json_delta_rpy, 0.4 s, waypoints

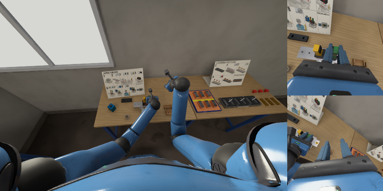R 579 -217 388, 71 -1 -71, 50 -71 50, 35. L 608 -102 197, 77 0 -64, 1 -100 1, 19. Base. Camera 104 -5 893, 60 -4 -80, -7 -100 0

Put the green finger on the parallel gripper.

{"right": {"position": {"x": 0.2, "y": 0.0, "z": -0.1}}, "left": {"position": {"x": -0.2, "y": 0.5, "z": -14.8}, "rotation": {"roll": 0.1, "pitch": 0.0, "yaw": 0.0}, "grip": 0.07}}
